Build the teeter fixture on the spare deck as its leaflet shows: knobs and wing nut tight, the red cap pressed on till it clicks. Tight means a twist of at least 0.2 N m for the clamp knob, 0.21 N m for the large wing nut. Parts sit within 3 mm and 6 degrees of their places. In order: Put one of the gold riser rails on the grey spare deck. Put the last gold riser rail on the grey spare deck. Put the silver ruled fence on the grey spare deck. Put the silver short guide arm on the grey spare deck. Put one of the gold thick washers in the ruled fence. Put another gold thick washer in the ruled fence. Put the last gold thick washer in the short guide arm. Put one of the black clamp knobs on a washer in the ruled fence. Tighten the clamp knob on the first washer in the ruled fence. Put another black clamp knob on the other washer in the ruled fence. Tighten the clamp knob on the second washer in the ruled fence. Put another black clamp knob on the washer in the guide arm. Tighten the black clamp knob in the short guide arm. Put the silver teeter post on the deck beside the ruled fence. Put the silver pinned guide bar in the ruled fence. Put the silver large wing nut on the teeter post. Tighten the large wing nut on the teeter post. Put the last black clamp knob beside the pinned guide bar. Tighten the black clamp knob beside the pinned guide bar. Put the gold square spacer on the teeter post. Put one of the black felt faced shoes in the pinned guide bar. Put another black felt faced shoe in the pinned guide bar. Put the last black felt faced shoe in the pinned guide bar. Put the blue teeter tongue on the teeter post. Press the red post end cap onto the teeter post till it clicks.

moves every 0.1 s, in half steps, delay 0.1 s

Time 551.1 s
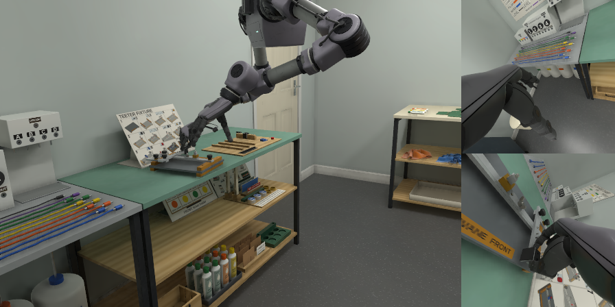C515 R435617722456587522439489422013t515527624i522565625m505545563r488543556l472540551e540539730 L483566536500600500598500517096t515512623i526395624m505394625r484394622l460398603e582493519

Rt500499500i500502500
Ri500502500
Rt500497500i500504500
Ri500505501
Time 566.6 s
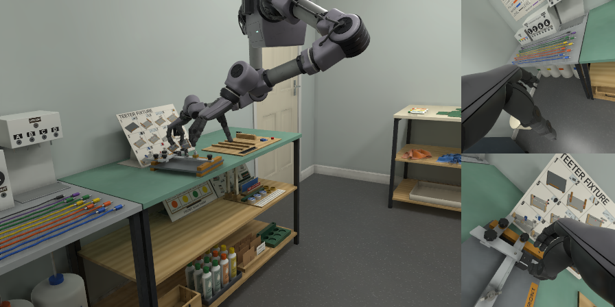C515 R427607710501600500411500545036t515521624i523573625m505573625r489540566l473537559e529546700 L483566536500600500598500517096t515512623i526395624m505394625r484394622l460398603e582493519

hold
R489492504498474504500t500499500m500501500
R483486510498450510500
R490488528496436514500
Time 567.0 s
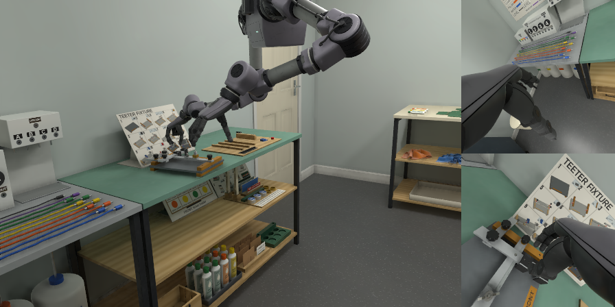C515 R425606710499600500406499534037t515521624i523573625m505573625r489540566l473538559e529546702 L483566536500600500598500517096t515512623i526395624m505394625r484394622l460398603e582493519

R507496540494432513500
R527498558494434513500
R541498570493436512500
R551498573492444509500
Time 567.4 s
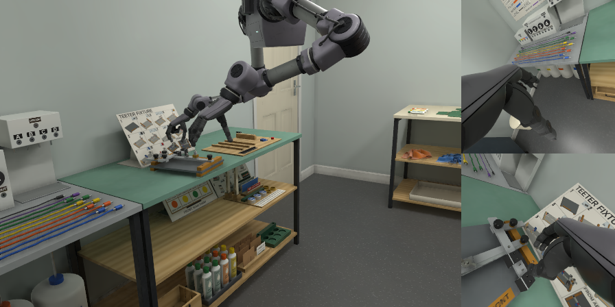C515 R428605719491599494401490487038t515520624i523573625m505574625r489540566l473538559e534542724 L483566536500600500598500517096t515512623i526395624m505394625r484394622l460398603e582493519

R554498572490454507500
R556500571490460507500
R557500569491464505500
R554498565492468503500
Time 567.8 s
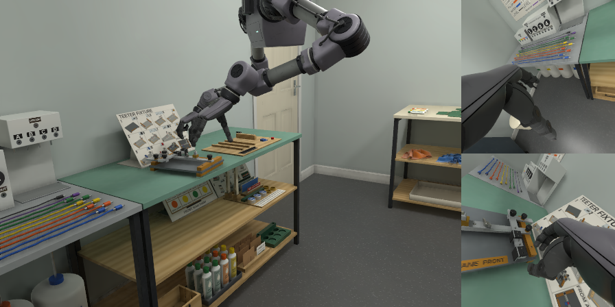C515 R439605734489598485412483456038t515520624i523573625m505574625r489540566l473538559e537526753 L483566536500600500598500517096t515512623i526395624m505394625r484394622l460398603e582493519

R557500564493470501500
R559500569493470501500
R560498568493470501500
R557496564493474501500
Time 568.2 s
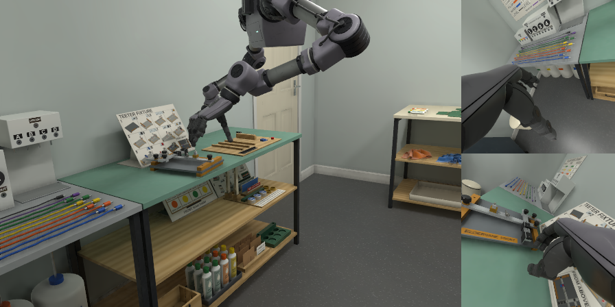C515 R452605748491597479424479438038t515520624i523573625m505574625r489540566l473538559e532510769 L483566536500600500598500517096t515512623i526395624m505394625r484394622l460398603e582493519

R556498562496476500500
R546498550496480500500
R535498539496486500500
R519500521498492499500
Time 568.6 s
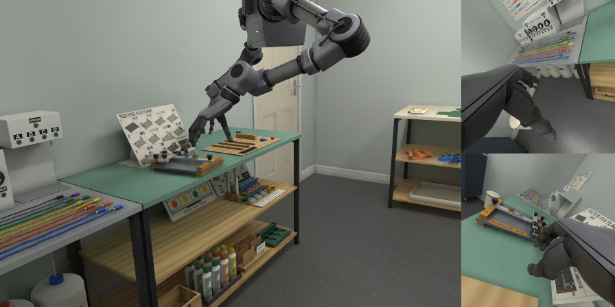C515 R462605759493596474436476427038t515520624i523573625m505574625r489540566l473538559e529504773 L483566536500600500598500517096t515512623i526395624m505394625r484394622l460398603e582493519

hold
hold
hold
hold
hold
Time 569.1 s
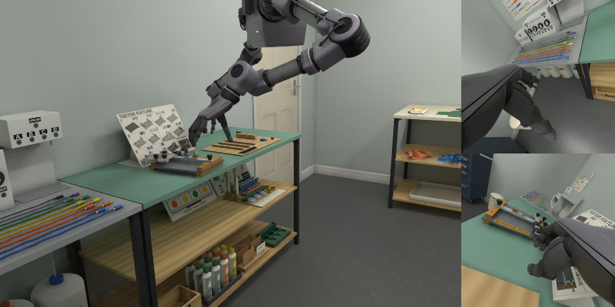C515 R464605761494596474437476426038t515520624i523573625m505574625r489540566l473538559e528504773 L483566536500600500598500517096t515512623i526395624m505394625r484394622l460398603e582493519

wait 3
B497497501
B491492504
R502500501 B484486506
B478480508
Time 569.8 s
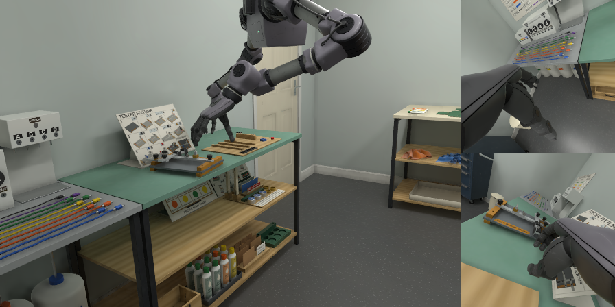C515 R465605763495596474438476426038t515520624i523573625m505574625r489540566l473538559e529504775 L485566538500600500598500518096t515512623i526395624m505394625r484394622l460398603e584493521

B473475510
B468470513
R501500503 B464467514
B460463516
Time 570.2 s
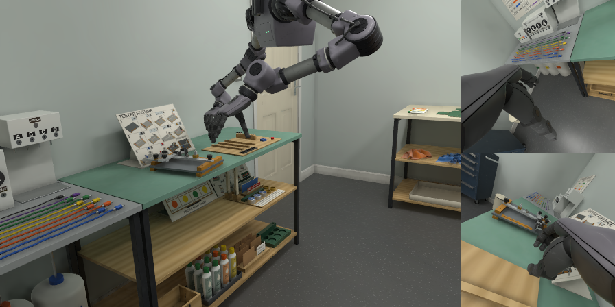C515 R472605773496596473440476423038t515520624i523573625m505574625r489540566l473538559e534504786 L499566550500600500598500521096t515512623i526395624m505394625r484394622l460398603e597493534

B456459517
B453456518
B451454519
B450453520
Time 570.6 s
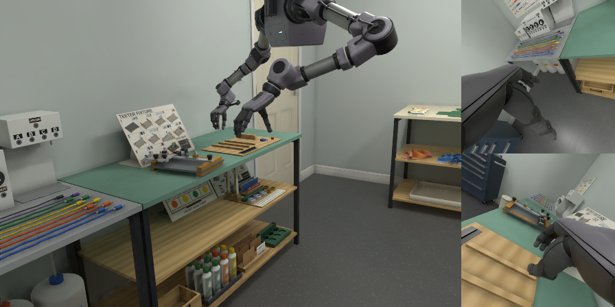C515 R481605791497596473444476420038t515520624i523573625m505574625r489540566l473538559e542504806 L520566569500600500596500526096t515512623i526395624m505394625r484394622l460398603e618493558

B449452521
B448451521
B448450521
B449452520
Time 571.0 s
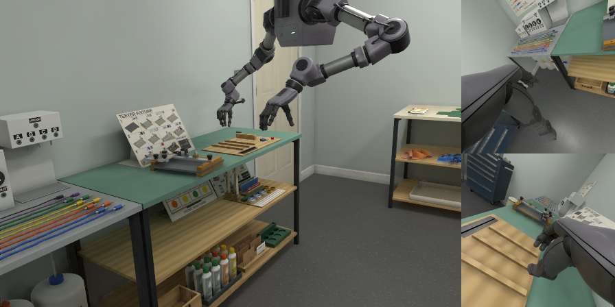C515 R490605811499596473449476417038t515520624i523573625m505574625r489540566l473538559e550504830 L543566592500600500595500532096t515512623i526395624m505394625r484394622l460398603e641493587

B451455519
B454457518
B458461517
B462464515
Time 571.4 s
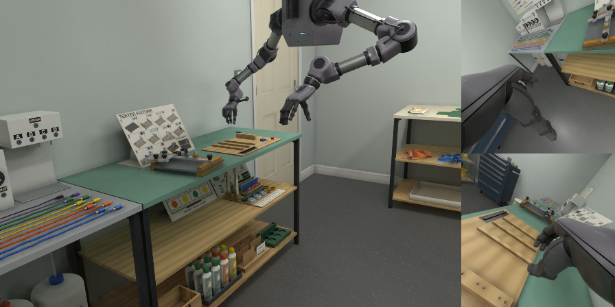C515 R497605831500596473454476414038t515520624i523573625m505574625r489540566l473538559e557504854 L563566615500600500593500538096t515512623i526395624m505394625r484394622l460398603e662493616

B465468514
B470472512
B475477510
B481483507
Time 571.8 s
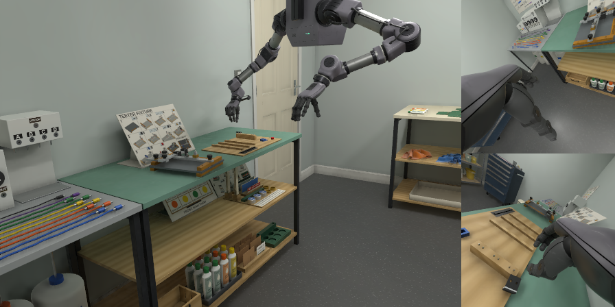C515 R502605845501596473458476413038t515520624i523573625m505574625r489540566l473538559e560504871 L576566632500600500591500541096t515512623i526395624m505394625r484394622l460398603e676493638

B487488505
B493493503
hold
hold
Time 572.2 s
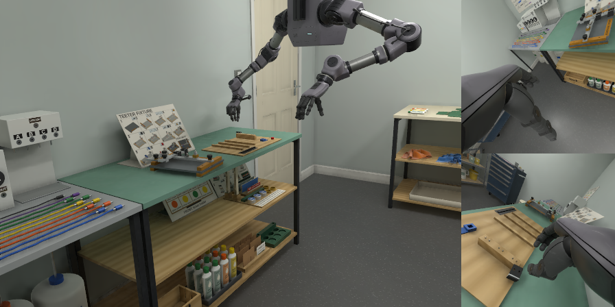C515 R503605850502596473459476412038t515520624i523573625m505574625r489540566l473538559e562504878 L580567638500600500590500543096t515512623i526395624m505394625r484394622l460398603e681493647

hold
hold
hold
R507528503
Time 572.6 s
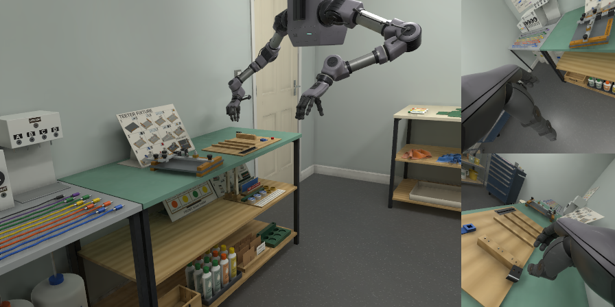C515 R503605849502596473459476412038t515520624i523573625m505574625r489540566l473538559e561504878 L580566637500600500590500543096t515512623i526395624m505394625r484394622l460398603e681493647

R513554506500498500500
R516564503500496500500
R513560506
R510554502501498498500
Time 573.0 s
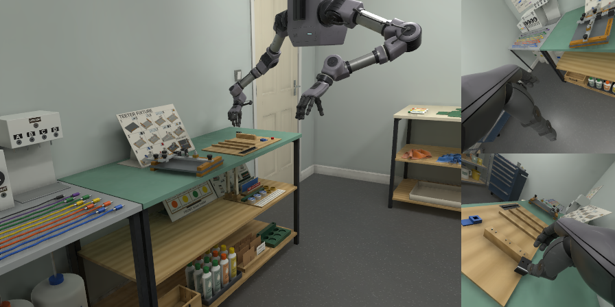C515 R506615850502596473460476411038t515520624i523573625m505574625r489540566l473538559e561513871 L580566637500600500590500543096t515512623i526395624m505394625r484394622l460398603e681493647

R508544497
R502532495
R501522494
R500512496
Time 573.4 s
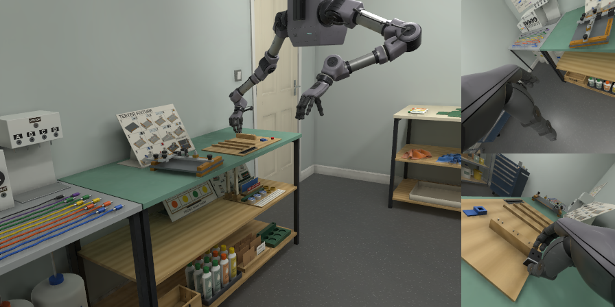C515 R507624849503596472461476411037t515520624i523572625m505574625r489540566l473538559e557522862 L580566637500600500590500543096t515512623i526395624m505394625r484394622l460398603e681493647

R501510498i500501501
Ri500501501
hold
R501504498i500501501
R498480499
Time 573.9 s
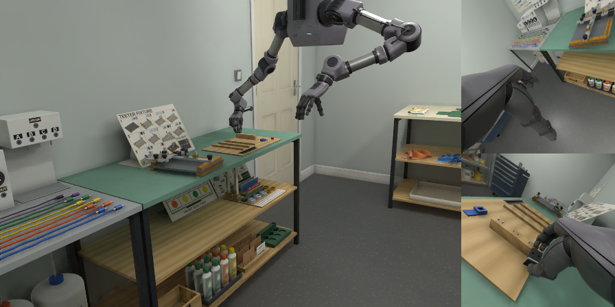C515 R507624850503596472461475411038t515520624i523573625m505574625r489540566l473538559e556522861 L580567637500600500590500543096t515512623i526395624m505394625r484394622l460398603e681493647

R496450500
R491432505502500501500
R488436503
R486448503
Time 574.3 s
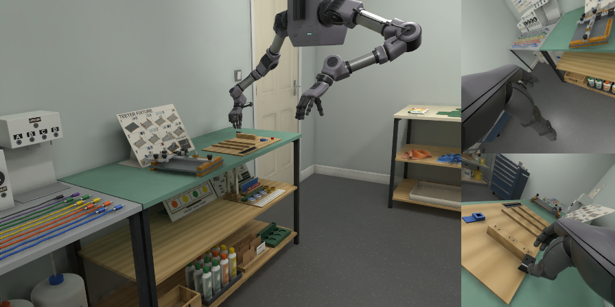C515 R506615850503596473461477411038t515520624i523574626m505574625r489540566l473538559e561515870 L580566637500600500590500543096t515512623i526395624m505394625r484394622l460398603e681493647

R489460504
R495476502
hold
R501500498
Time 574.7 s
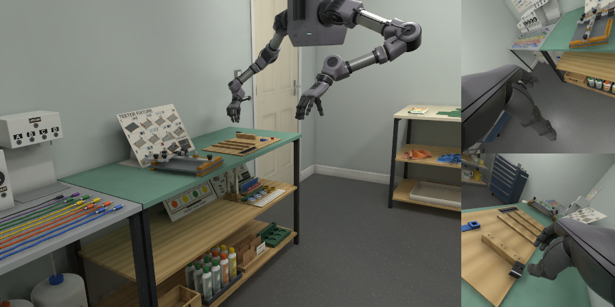C515 R504606851503596473461477411038t515520624i523574626m505574625r489540566l473538559e561506876 L580566637500600500590500543096t515512623i526395624m505394625r484394622l460398603e681493647

hold
R502506501
R507536503
R513564501
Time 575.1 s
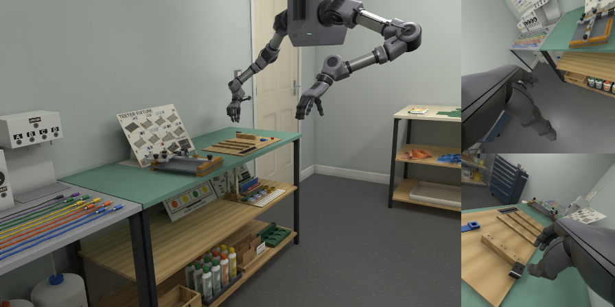C515 R504607851503596473461476411038t515520624i523574626m505574625r489540566l473538559e561507876 L580566637500600500590500543096t515512623i526395624m505394625r484394622l460398603e681493647

R515572496
R511564494
R505548493
R501534492
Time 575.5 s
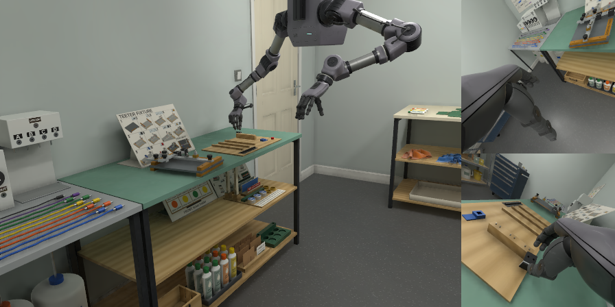C515 R507621850503596472461476411038t515520624i523574626m505574625r489540566l473538559e559519865 L580566637500600500590500543096t515512623i526395624m505394625r484394622l460398603e681493647

R501518498
Ri500499500
R504504500
Ri500497499
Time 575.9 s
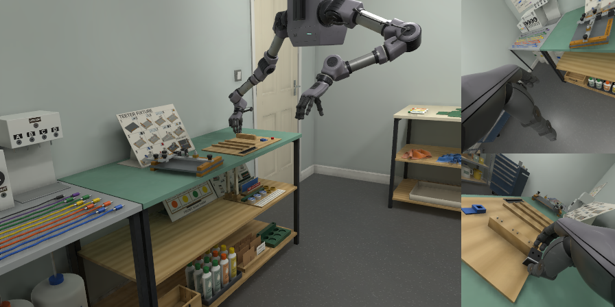C515 R506625849502596473461476411039t515520624i523576626m505574625r489540566l473538559e555523860 L580566637500600500590500543096t515512623i526395624m505394625r484394622l460398603e681493647

Rt500501500i500498499m500499500
Rt500505500m500495500
Rt500508500i500500501m500492500
Ri500500501m500493500
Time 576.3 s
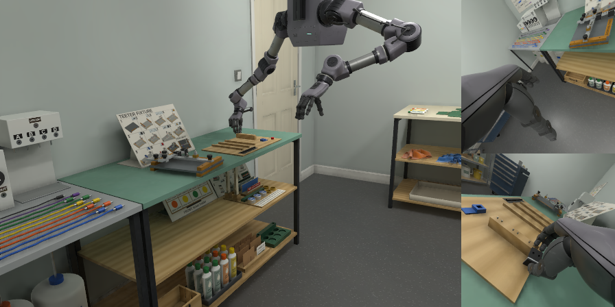C515 R506625849502596473461476411036t515523624i523576625m505571625r489540566l473538559e556523860 L580566637500600500590500543096t515512623i526395624m505394625r484394622l460398603e681493647

Rt500502500i500497500m500501500
Rt501503499i499493499m500501499r500500498l500500498
R502496501t501508498i499489498m500497498r500500497
R498468499m500494498l500500497
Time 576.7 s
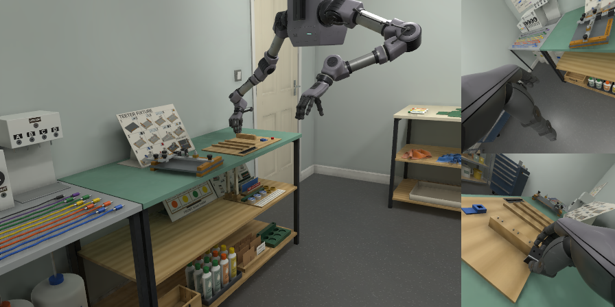C515 R507625849502596473461476411031t515527624i523577626m505570625r489540565l473538558e556523860 L580566637500600500590500543096t515512623i526395624m505394625r484394622l460398603e681493647

R495436496500502500500t500507498m500493498r500500497
R483422473503510499500t500508498i500498500m500492498r500500497l500500498
R468424444503520499500t500510498i500498500l500500498
R460432426501526498500t500512497m500492498r500501497l500500498
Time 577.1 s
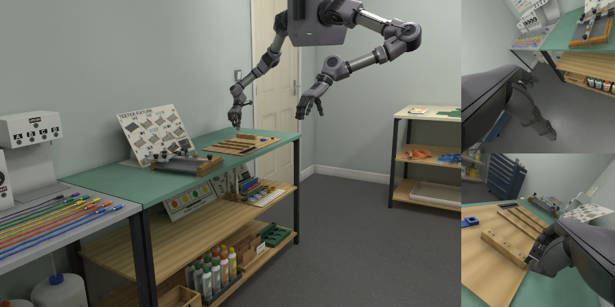C515 R504612845502597475456478413026t516528624i523570625m505568625r489540561l473538556e563513872 L580566637500600500590500543096t515512623i526395624m505394625r484394622l460398603e681493647

R459440425501530498500t500513496i500496499m500491497l500501498
R460462428503530499500t500514496i500495499m500490497r500501498l500501498
R461484430503530499500
R461496430501530498500t500514496i500495499m500489496r500501498l500501498
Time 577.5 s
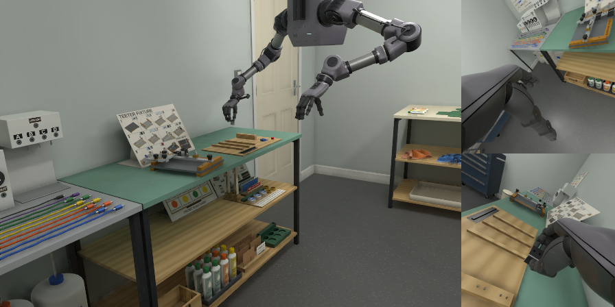C515 R495602830499597477438481424025t515529624i523570625m505568625r488541558l473538553e566504878 L580566637500600500590500543096t515512623i526395624m505394625r484394622l460398603e681493647

R461498435503530499500
R460498437503532499500
R460500437503536499500
R457502433506544496500
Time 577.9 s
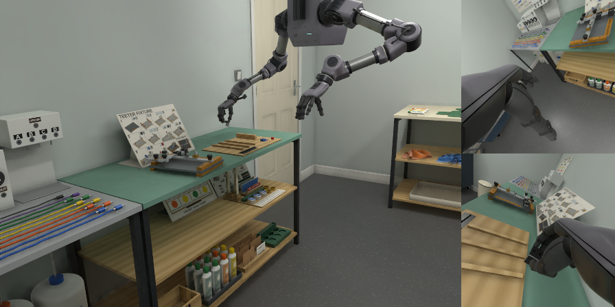C515 R487601816496598478422483440025t515529624i523570625m505568625r488542557l472539551e574519868 L580566637500600500590500543096t515512623i526395624m505394625r484394622l460398603e681493647

R455504428507552494500
R457502429505560493500
R461502435505566493500r500501499l500501499
R471502450504568491500
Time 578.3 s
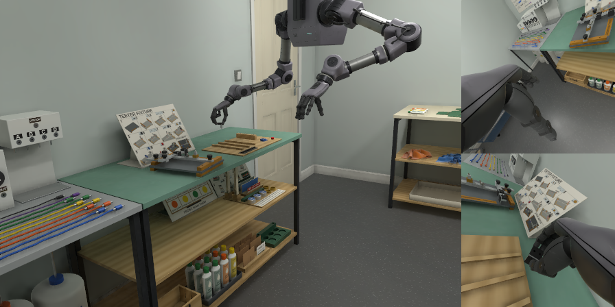C515 R478601801493598483404489474025t515529624i523570625m505568625r488542556l472539551e580537843 L580566637500600500590500543096t515512623i526395624m505394625r484394622l460398603e681493647

R481504468502568490500
R492504488502562490500
R502504501501558492500
R506504511501548492500
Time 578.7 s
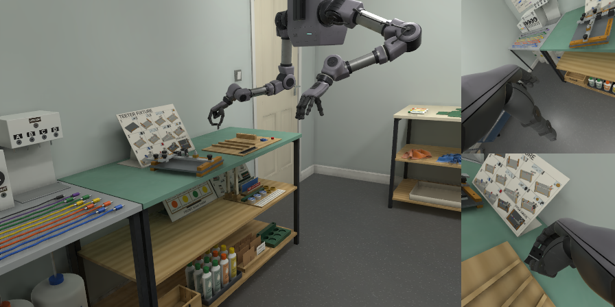C515 R474600796493599487402496521025t515529624i523570625m505568625r488543556l472540551e580544821 L580566637500600500590500543096t515512623i526395624m505394625r484394622l460398603e681493647

R507504514501538494500
R505502509502524496500
R505504504t501512497i500497500m500490497
R502502501501502498500t501509498i500498500m500491497
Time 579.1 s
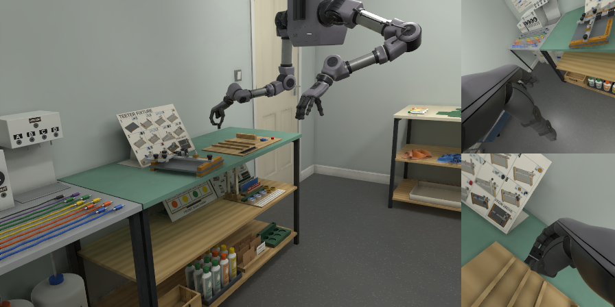C515 R475601798493599489410498544025t515529624i523570625m505568625r488543556l472540551e579545816 L580566637500600500590500543096t515512623i526395624m505394625r484394622l460398603e681493647

hold
R500500500
Rt500510498 B503502500
B509507500
